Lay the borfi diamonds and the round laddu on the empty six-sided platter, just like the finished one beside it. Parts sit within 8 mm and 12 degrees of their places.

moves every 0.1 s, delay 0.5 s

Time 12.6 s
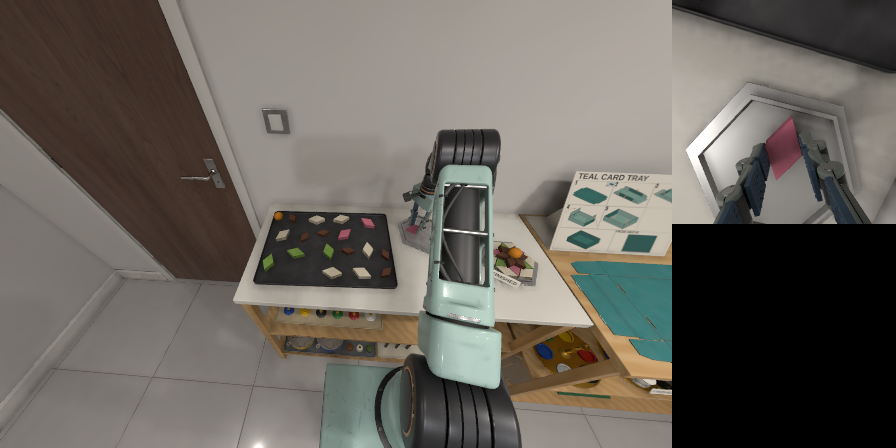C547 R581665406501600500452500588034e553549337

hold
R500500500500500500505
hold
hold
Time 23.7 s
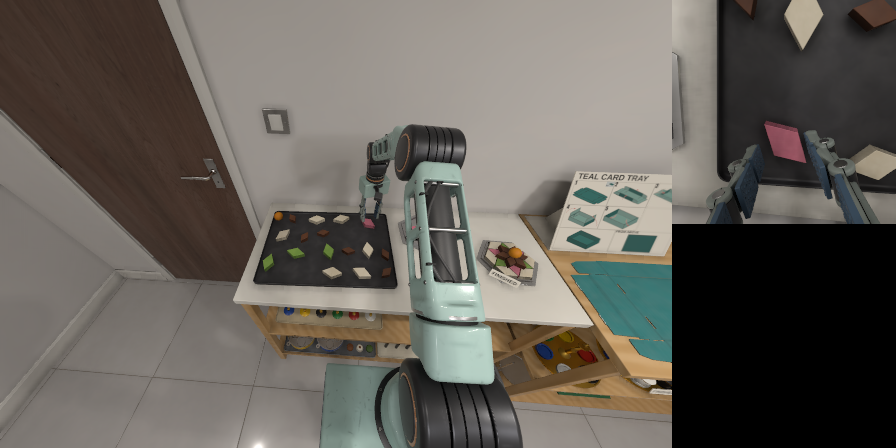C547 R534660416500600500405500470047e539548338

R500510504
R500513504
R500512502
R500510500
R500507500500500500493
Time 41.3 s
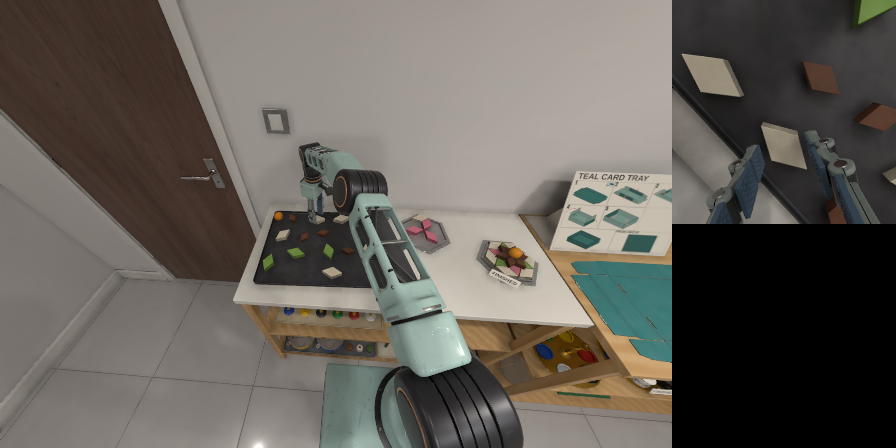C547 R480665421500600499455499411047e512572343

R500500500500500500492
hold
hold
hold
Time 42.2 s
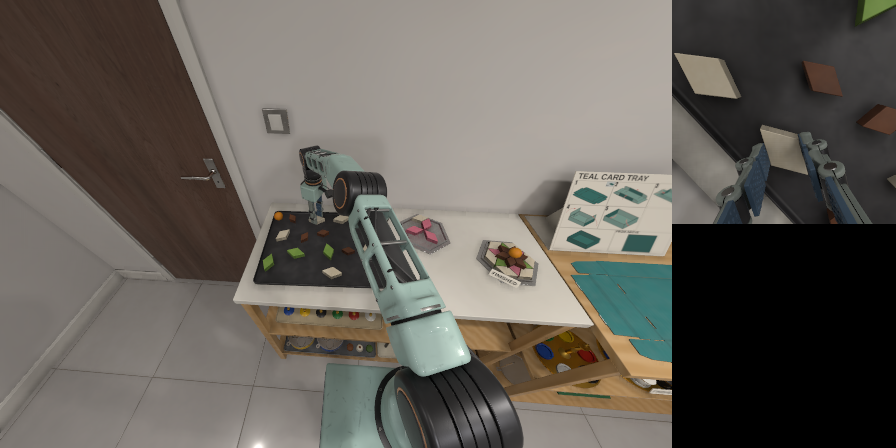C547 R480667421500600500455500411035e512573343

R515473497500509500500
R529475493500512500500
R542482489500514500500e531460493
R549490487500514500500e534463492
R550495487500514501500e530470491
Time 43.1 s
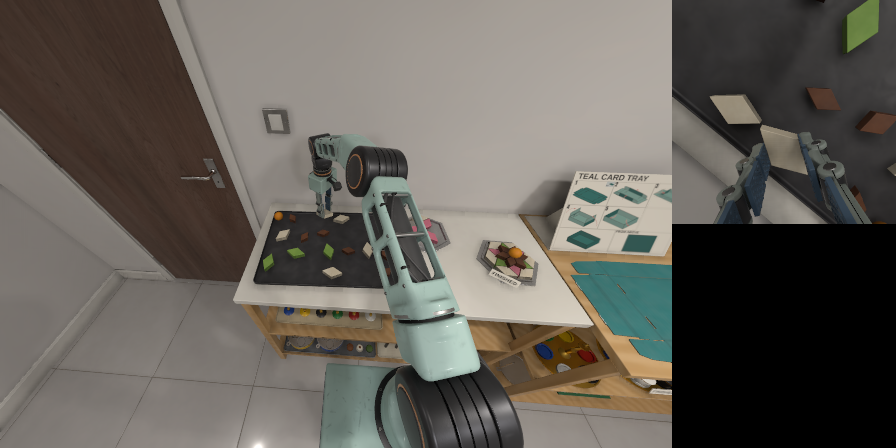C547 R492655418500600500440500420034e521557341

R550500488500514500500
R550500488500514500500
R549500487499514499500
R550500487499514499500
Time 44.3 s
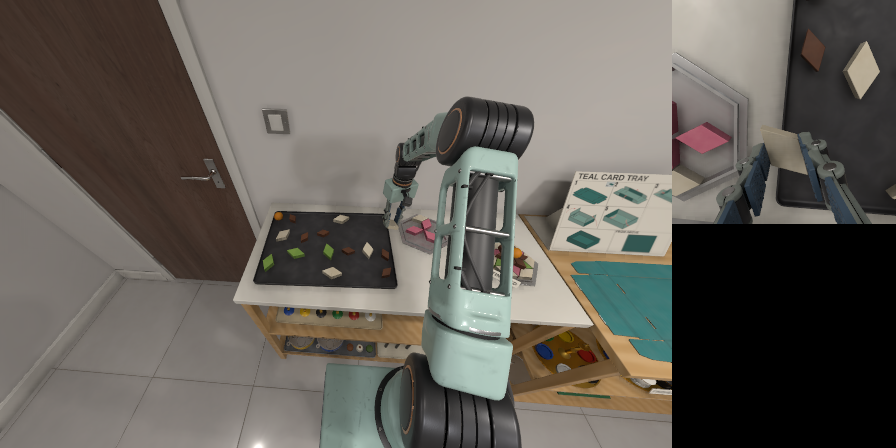C547 R557654402500600500404500471034e552536329

R503506500
R500502499
hold
hold
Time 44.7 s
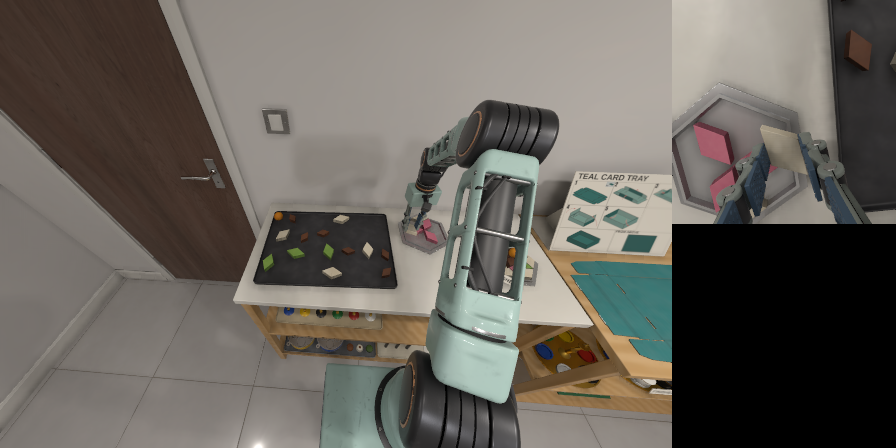C547 R574657398500600500400500493034e559537327

R500503501
R500507501501499501500
R500511500
R500512500500500500500
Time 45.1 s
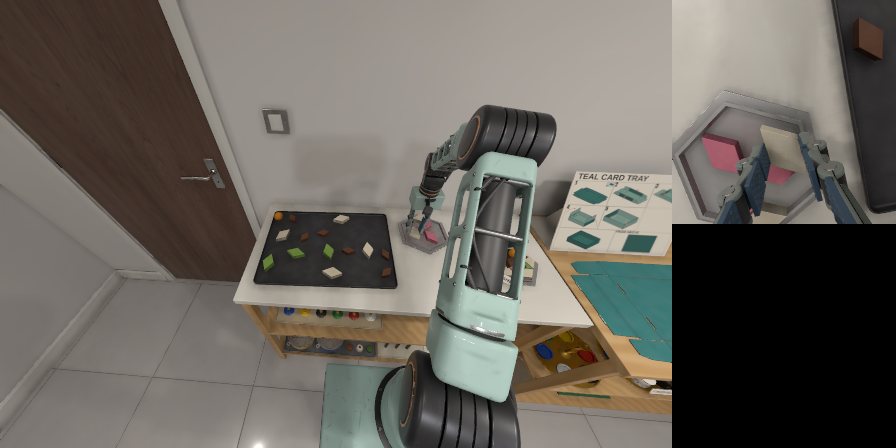C547 R577660397500600500400500501034e560538328

R500512500
R500510500
R500507500
R500505500
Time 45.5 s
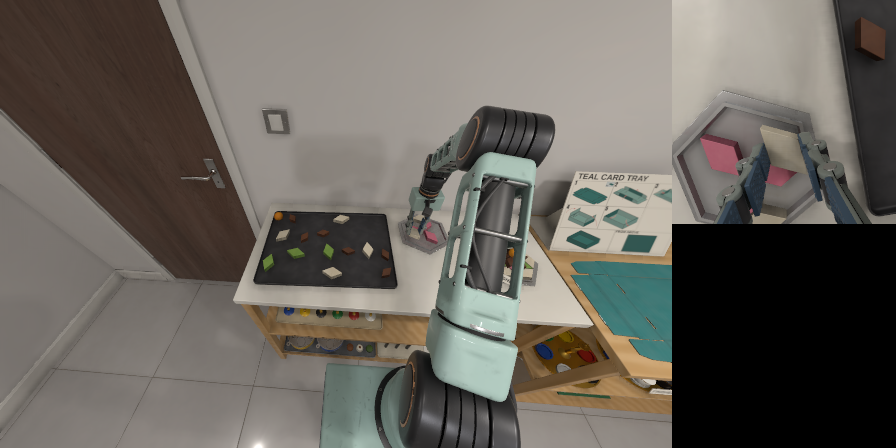C547 R577661397500600500400500500034e560539329

hold
hold
hold
R500500500500500500505
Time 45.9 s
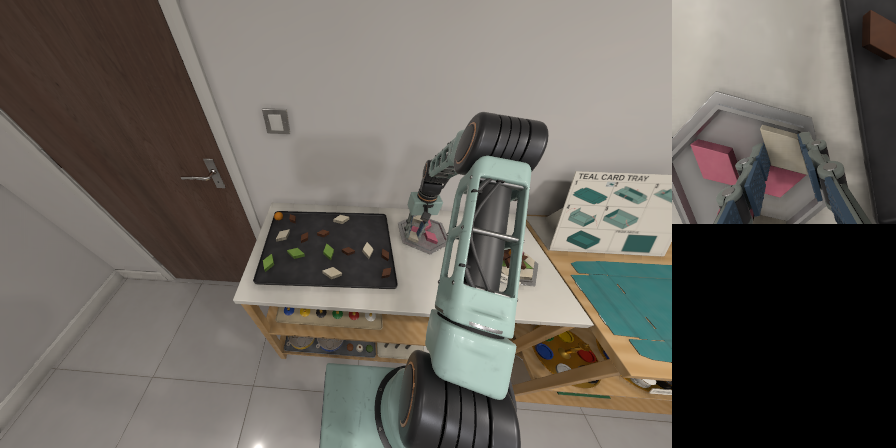C547 R577666397500600500400500500034e560541330

hold
hold
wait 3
R500497500
R499491500
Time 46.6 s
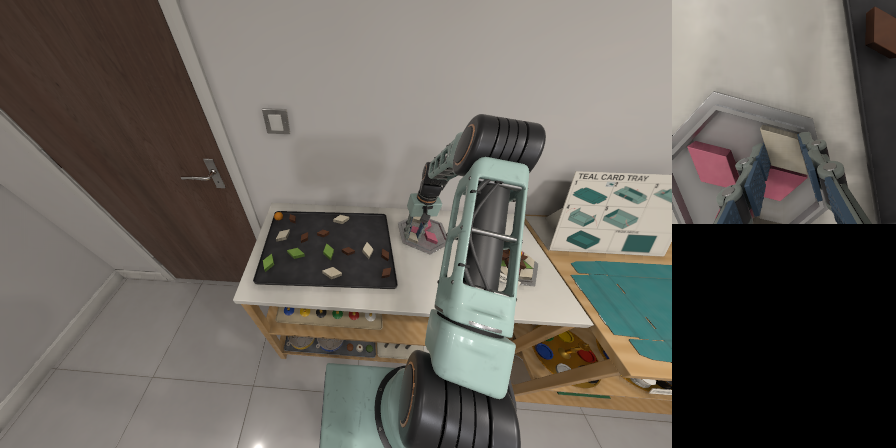C547 R577667397500600500400500500034e561542331

R494484498500503500500
R485479495500507500500
R472479491500510500508
R459485486500511500500
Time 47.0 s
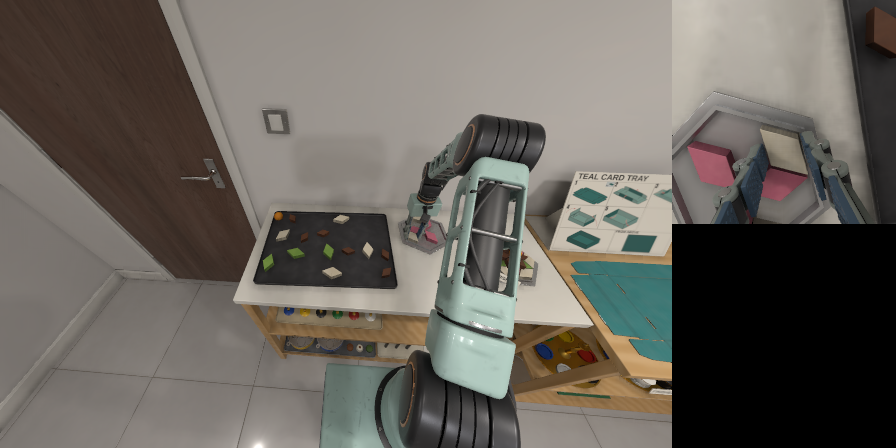C547 R577667397500600500400500500039e561542331

R452492484500512500500
R450496483500512500500
R450499484500512500500
R451501484500512501500
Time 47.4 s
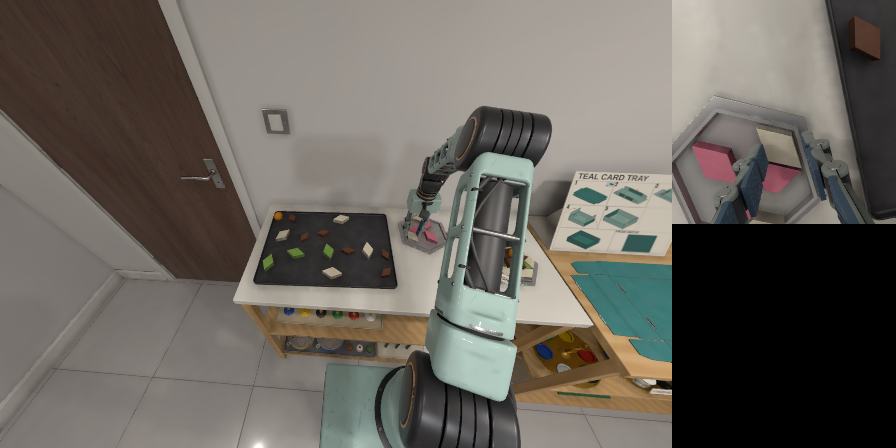C547 R574661396500600500400500505039e558538328

R455503485499512501500
R464505488499512500500
R474507492500510500500
R484508495500508500500
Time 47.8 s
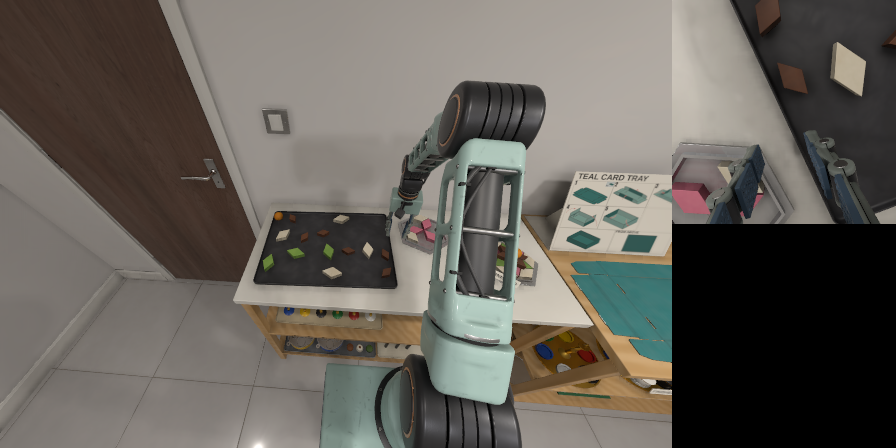C547 R554657390500600501403500522047e546529324

R493506497500506501500
hold
R500501500
hold
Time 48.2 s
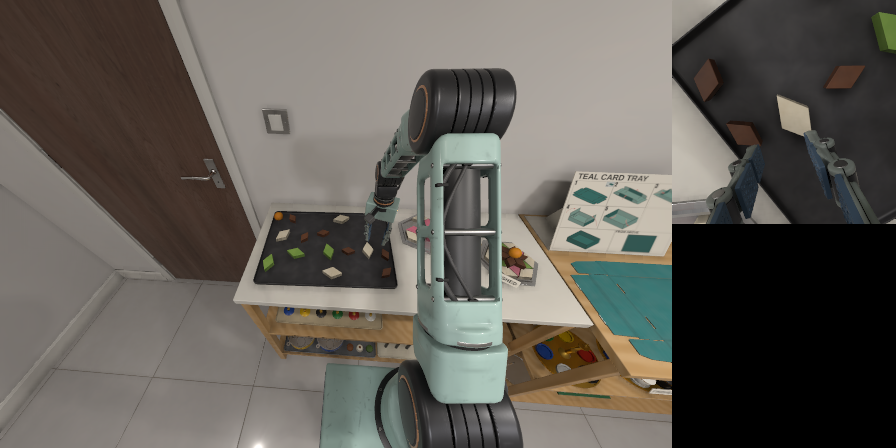C547 R535658383500600500408500540047e535525322

hold
R500505500
R500510500
R500514500
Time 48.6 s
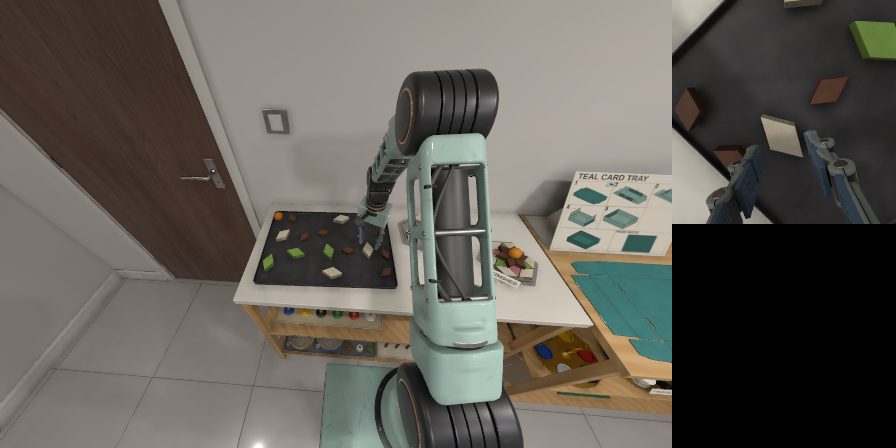C547 R531660382500600500412500548047e532526322

R500513500
R500510500
R500508500500500499493
hold
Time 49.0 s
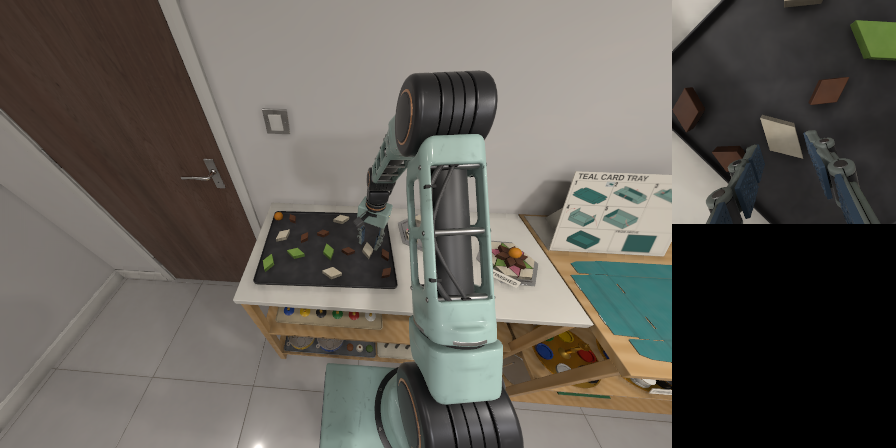C547 R531662382500600500412499548047e532526323

R500502500
hold
R500501500500500501492
hold
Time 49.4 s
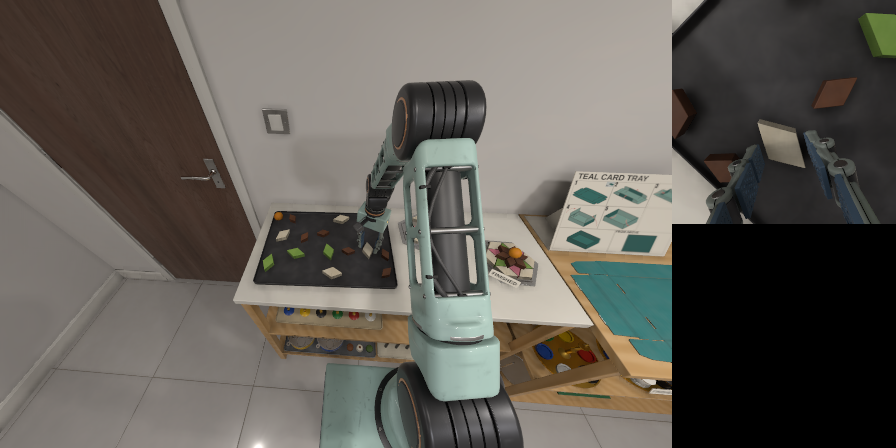C547 R531667382500600500412500548047e532529325

R500500500500500500500
hold
hold
hold
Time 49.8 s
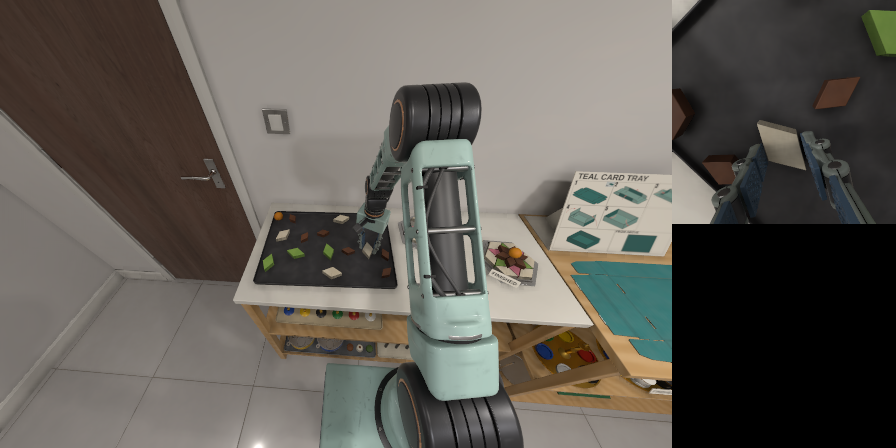C547 R531668382500600500412500548039e531530326

R500494500
R501487500
R506479501500503500500
R514474503500506500500
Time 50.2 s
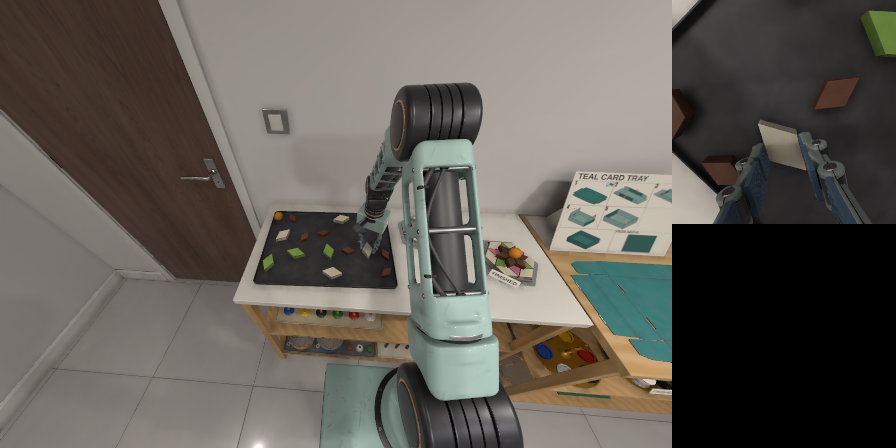C547 R531668382500600500412500548034e531530326

R528476506500507500500
R541481509500508500500
R550489511500509500500
R551496511499509500500
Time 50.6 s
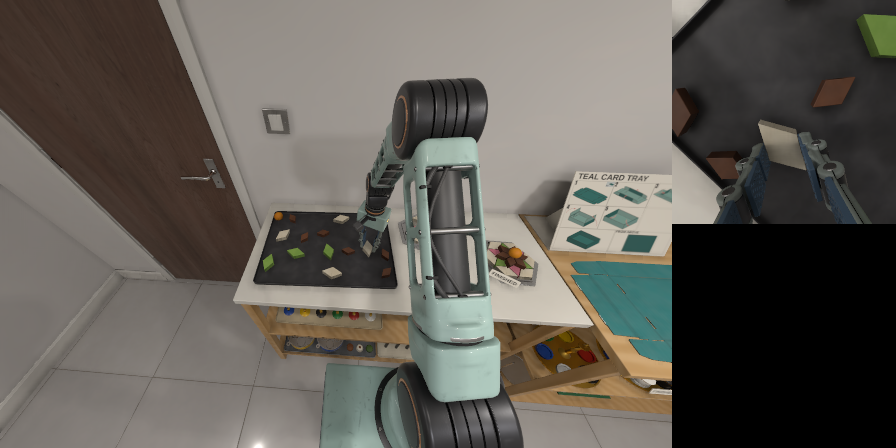C547 R531664382500600500412500548034e531529325

R551500511499509500500
R552500511500509500500
R552500510501509499500
R551500510501509499500
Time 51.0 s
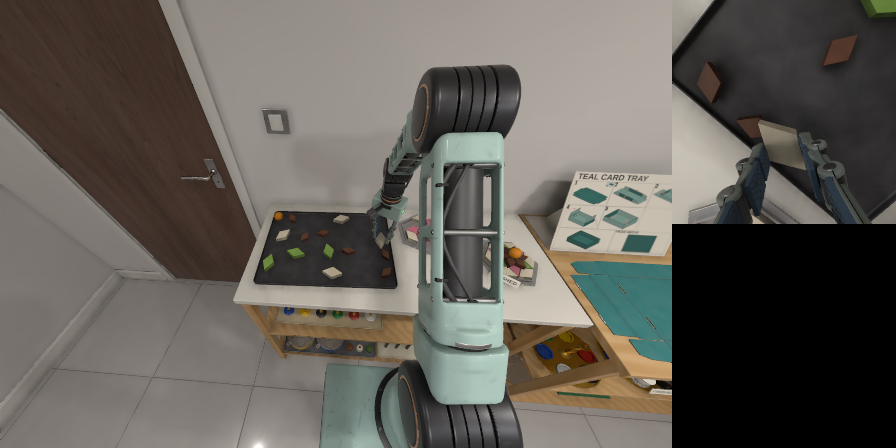C547 R545655385500600500418500558034e536525321

R550500511500509500500
R551501511500509500500
R549502510500509499500
R546504509501509499500
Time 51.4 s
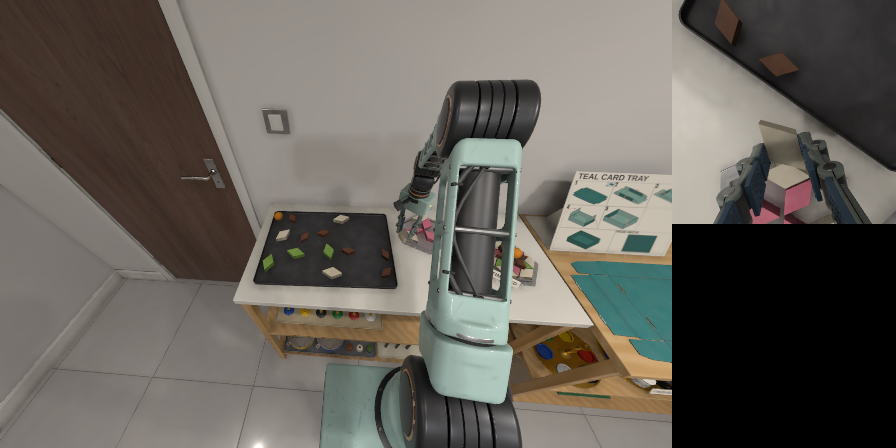C547 R567654390500600500427500568034e546529324

R538507508501509500500
R530509506500508500500
R519510504500507499500
R508509502501506499500
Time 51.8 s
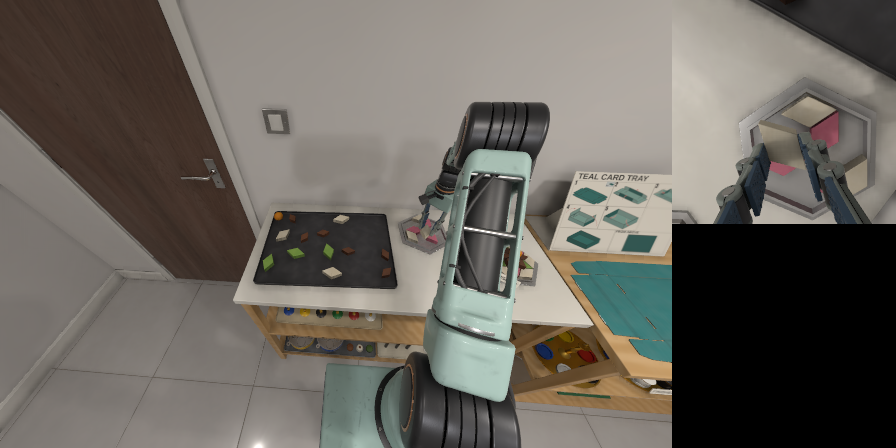C547 R589655394500600500437500578034e556536328

R503505501
R501502500
hold
hold
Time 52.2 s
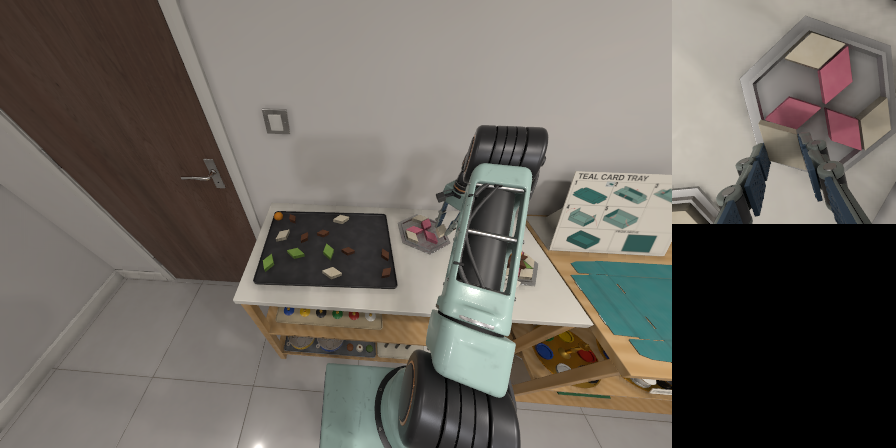C547 R605658397499600499447500585034e565545331

R500503501
R500507501500499500500
R500510501
R500511500
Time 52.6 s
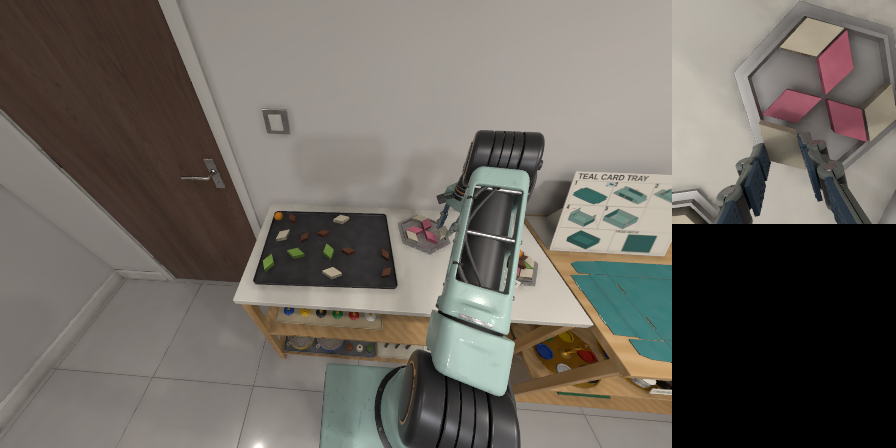C547 R606660398500600500451500587034e566548332

R500511500
R500510500
R500507500
R500505500
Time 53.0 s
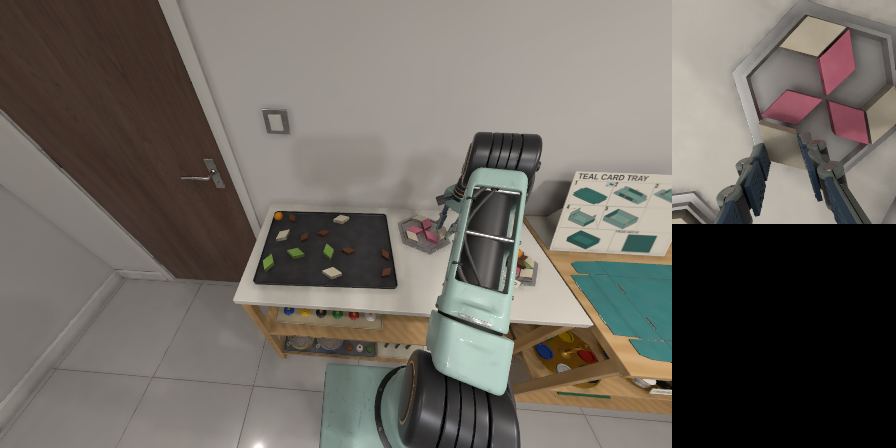C547 R606662398500600500450500587034e566548332

hold
hold
R500500500
hold
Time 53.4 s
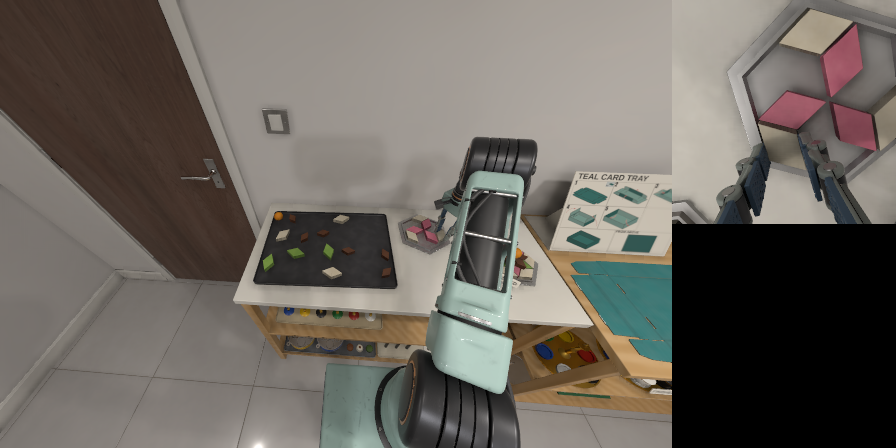C547 R606666398500600500450500587034e567551333

R500500500500500500505
hold
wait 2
R500499500
R500495500
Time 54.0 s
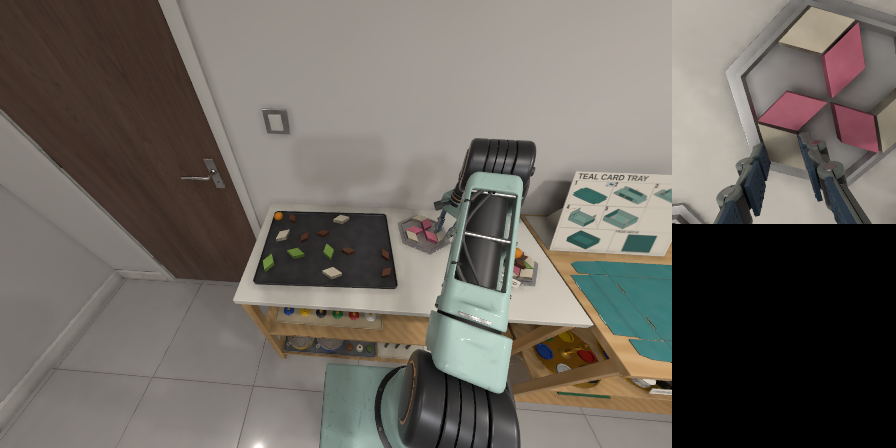C547 R606667398500600500450500587034e567552334

R498488500
R490481502500499500500
R480478505500498500508
R465482508499498500500
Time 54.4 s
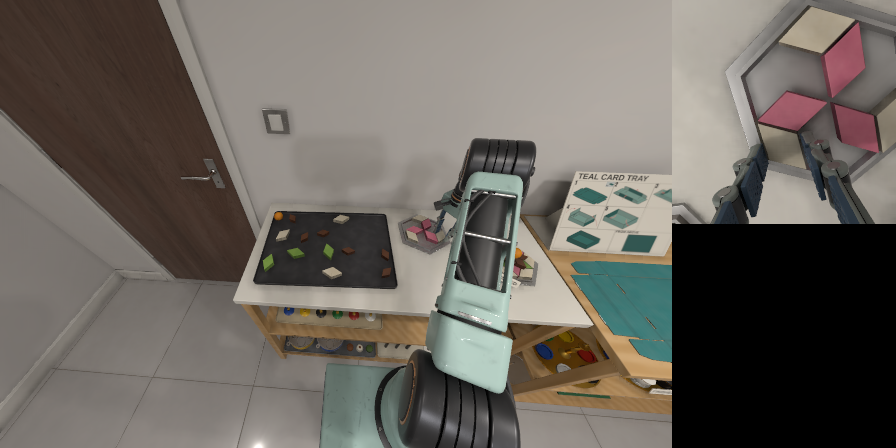C547 R606667398500600500450500587039e567552334

R455488511499498500500
R449494513500497500500
R449498513500497500500
R449500512500498500500
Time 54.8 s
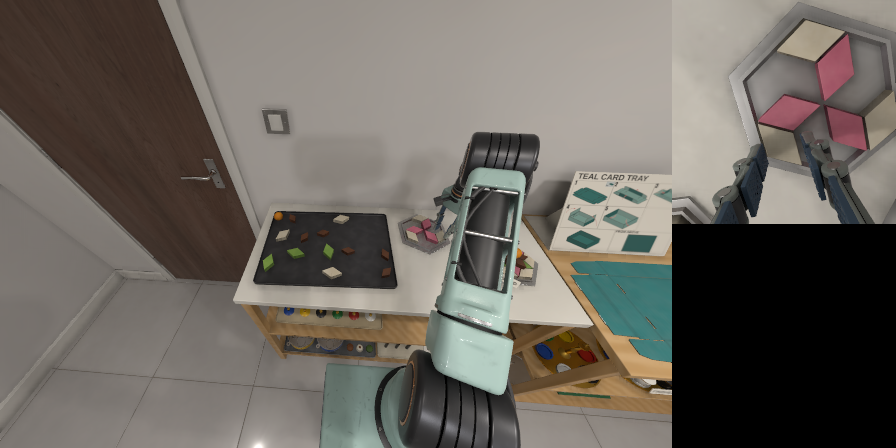C547 R604663399500600501450500586039e565549333

R448500512500498501500
R448500513500497501500
R449500513
R449500512500498500500
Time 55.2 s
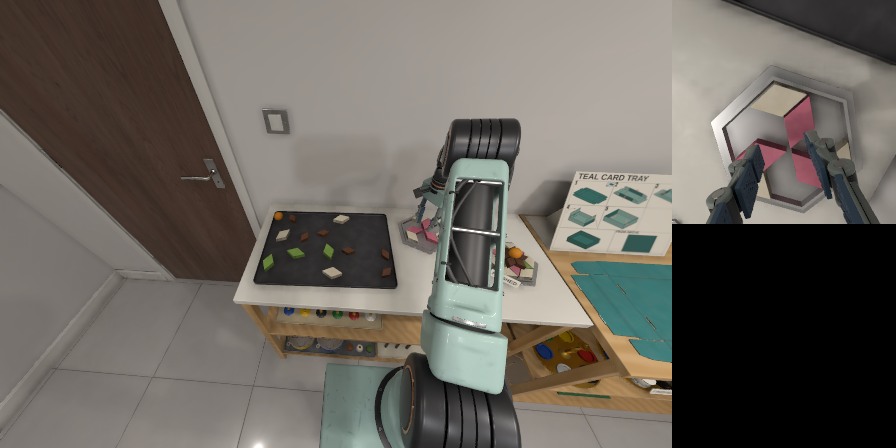C547 R584657404500600500446500584047e555543333

R449500512500497500500
R449500512
R449501512500498500500
R449500513500497500500
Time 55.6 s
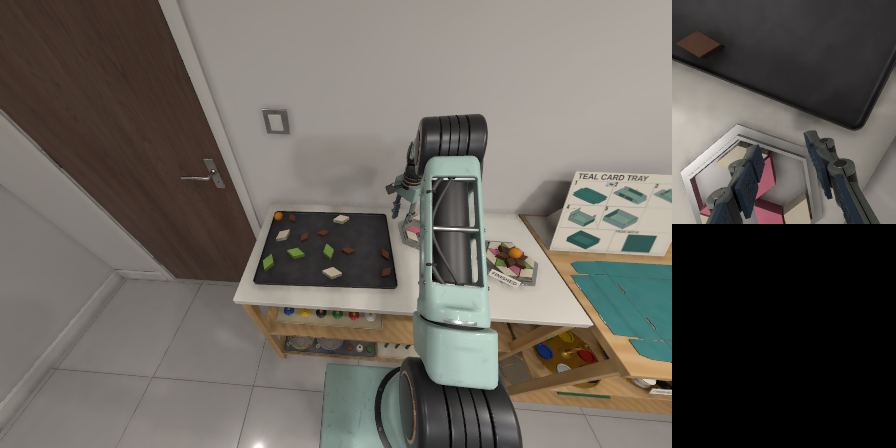C547 R562657409500600500443500582047e544543335

R449500513501497501500
R450502512501498501500
R453503511500498500500
R460504510500497500500
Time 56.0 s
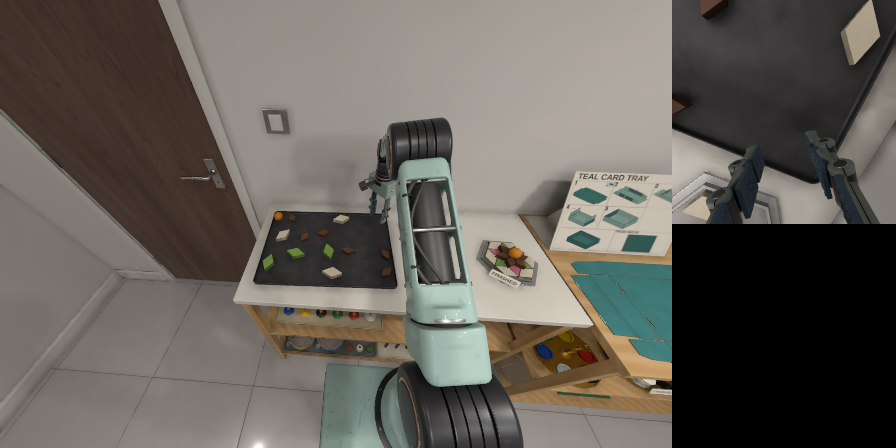C547 R539657414500600500440501580047e533545337

R468506508
R480508505500498501500
R490508503
R496505501
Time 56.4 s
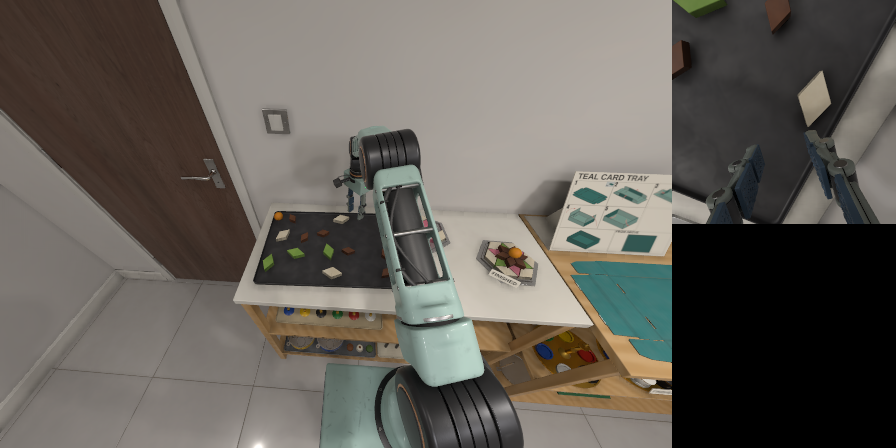C547 R517657419500600500437500578047e523551339

hold
hold
hold
R500505501
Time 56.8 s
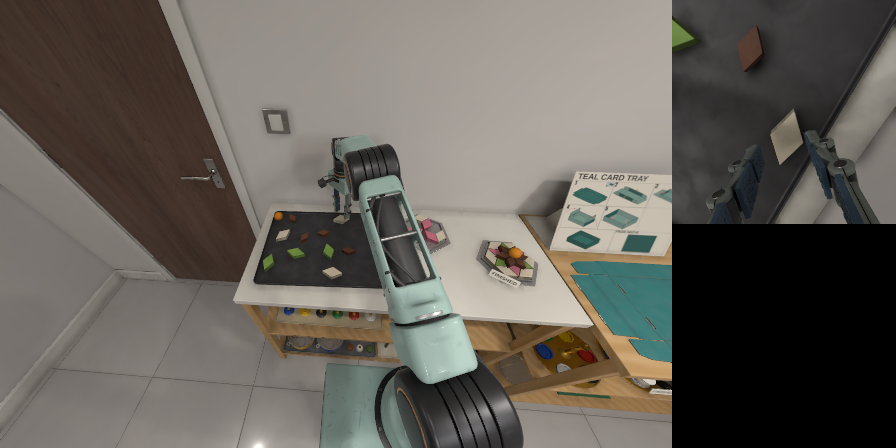C547 R506659422500600500435501576047e517559341

R500510501
R500513500
R500512500501499500500
R500510499
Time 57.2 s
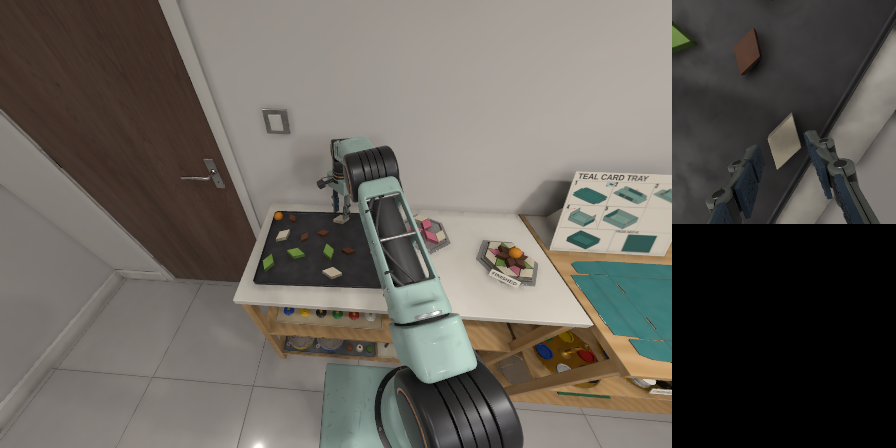C547 R505661422500600500435500576047e516560341

R500507500500500500493
R500504500
R500502500
hold
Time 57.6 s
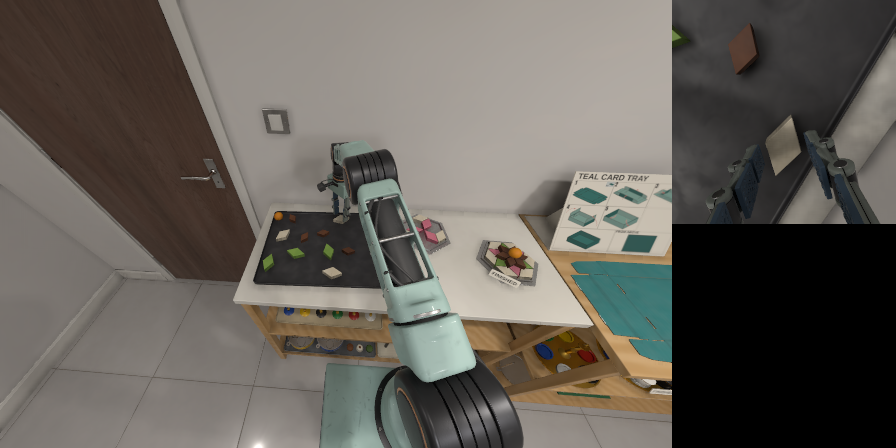C547 R505665422500600500435500576047e516562342

R500500500500500500492
hold
hold
hold
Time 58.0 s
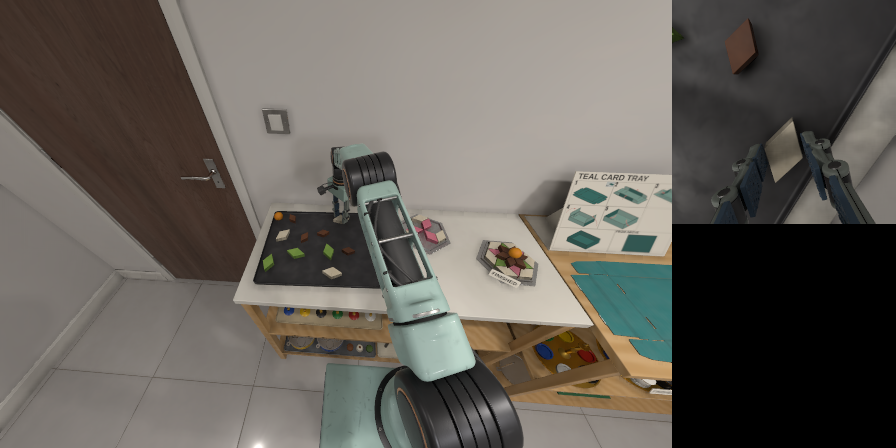C547 R505668422500600500434500575040e516563342

hold
hold
R500494500
R501487500
R507478498500501500500
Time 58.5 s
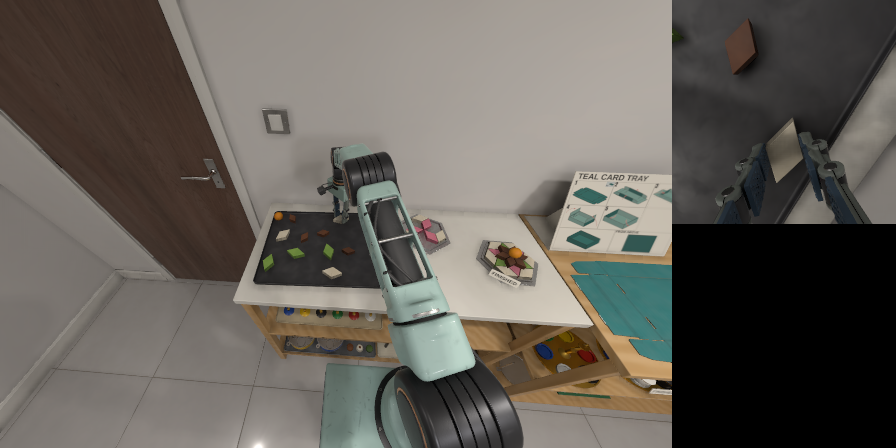C547 R505668422500600500434500575035e516564342

R515473494500502500500
R529474489500502500500
R541482484500503500500
R548490481500503500500
R550496481499503500500
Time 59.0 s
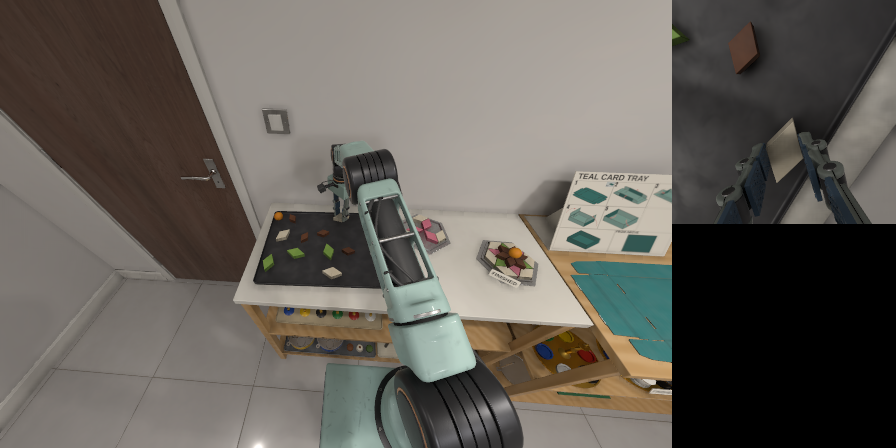C547 R505664422500600500434500575034e516562342

R550499480499503500500
R550500481499503499500
R550499480500503499500
R550500480500503500500
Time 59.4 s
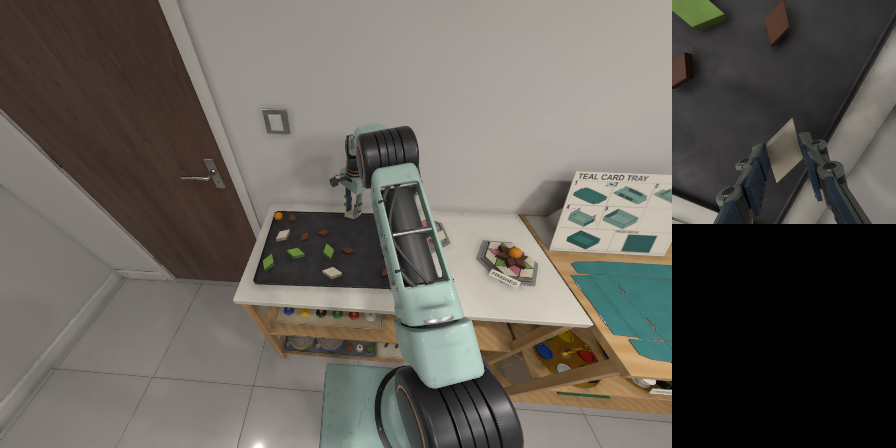C547 R519655417500600501437499578034e521549337

R551500480499503500500
R551500481
R550500481500502499500
R549500480500503500500
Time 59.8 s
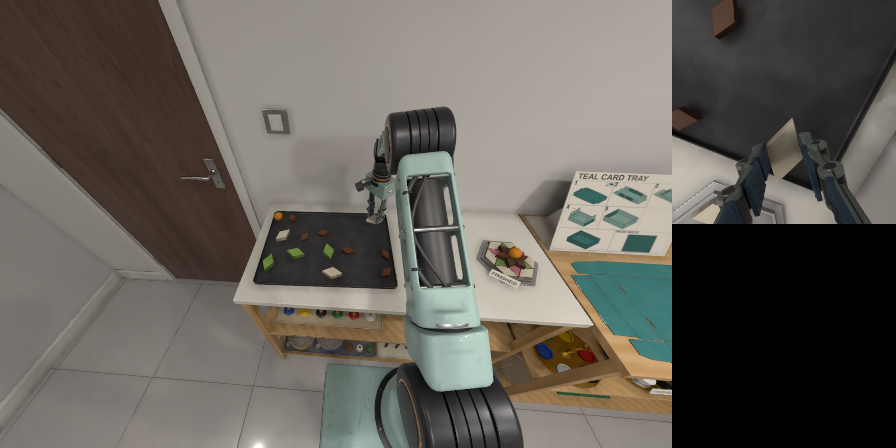C547 R541654408500600500441500581034e531540334

R548501480499503500500
R546503482499503500500
R538507485500503499500
R530510488500503499500
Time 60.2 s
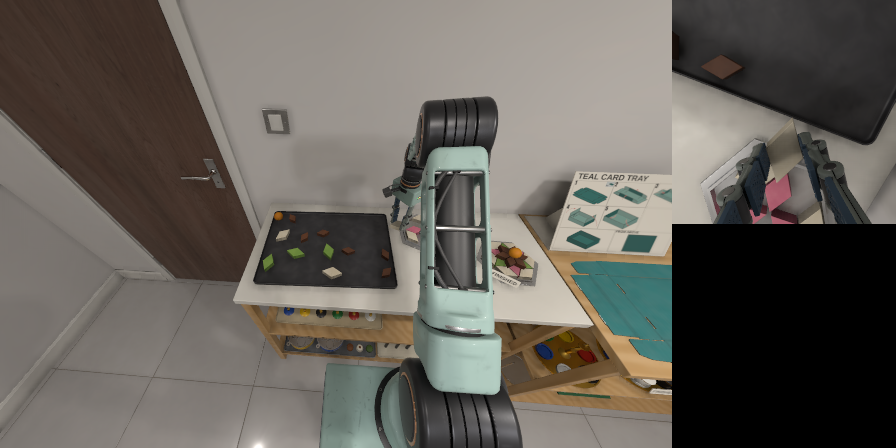C547 R563654400500600500444500583034e542536330

R518511493
R510510497500502500500
hold
hold
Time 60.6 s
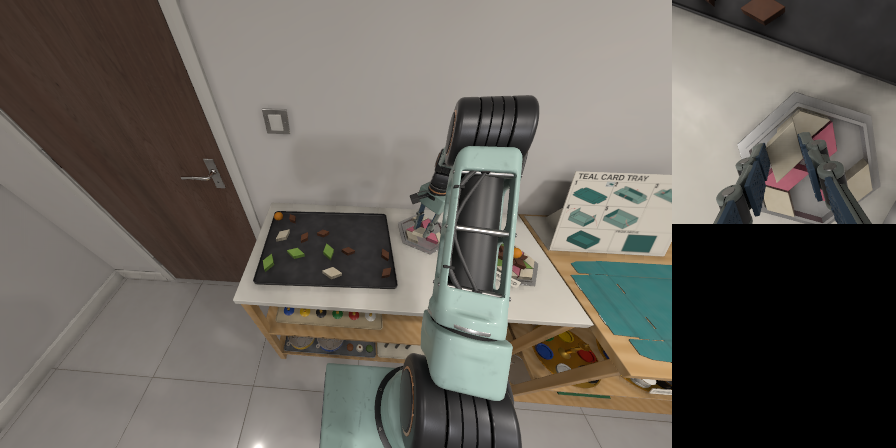C547 R583655392500600500448500585034e552534327

R500500500
hold
R500501500
R499503499500501500500
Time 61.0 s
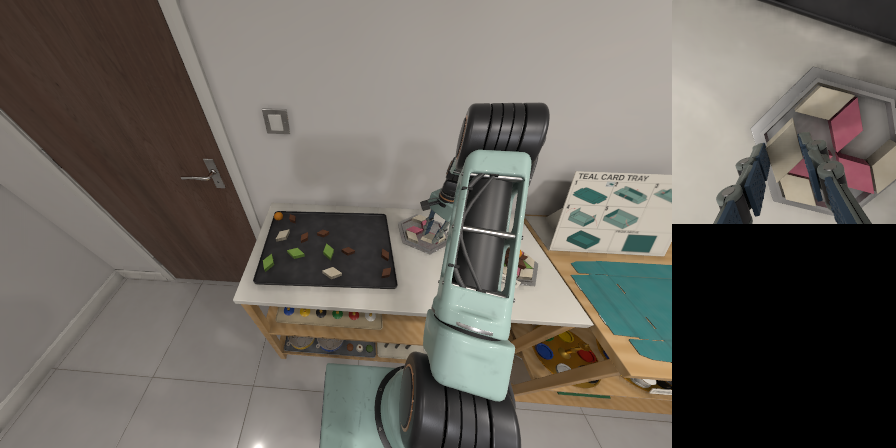C547 R590660389500600500451500587034e557536328

R499506499500502500500
R500510500
R500513500
R500513500
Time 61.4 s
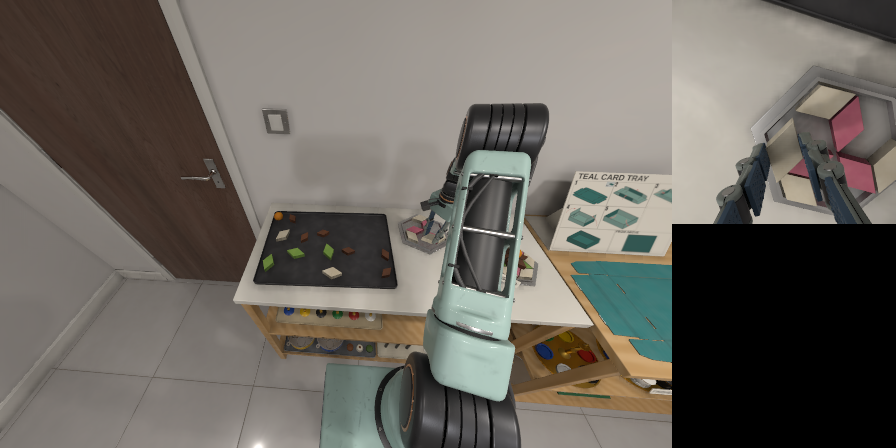C547 R590660389500600500451500587034e557536328

R500510500
R500507500
R500505500
hold
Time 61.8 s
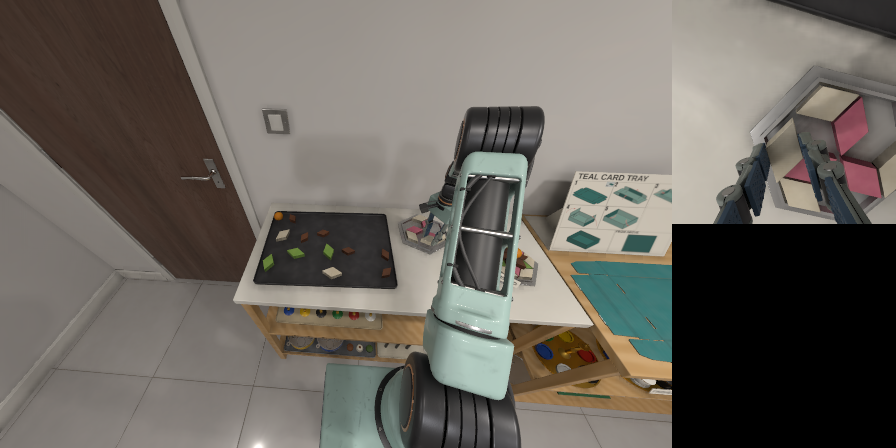C547 R590663389500600500452500588034e557538329

hold
R500500500
hold
R500500500500500500505
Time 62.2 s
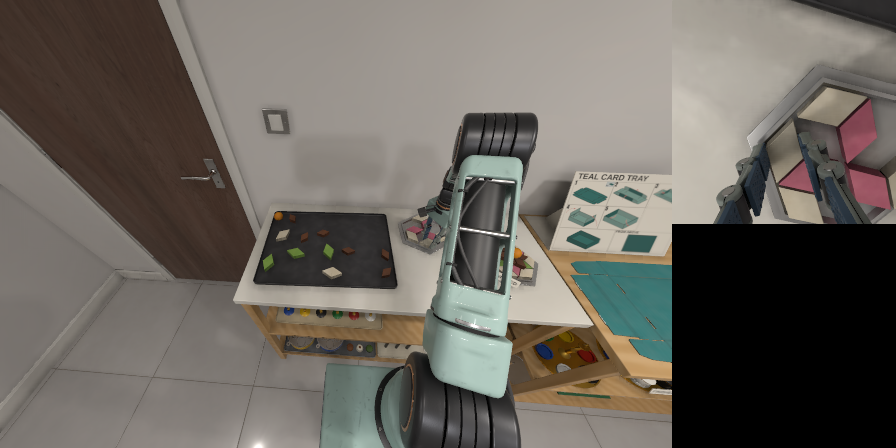C547 R590667389500600500452500588034e558540330

hold
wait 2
R500499500
R500494500
R498487499
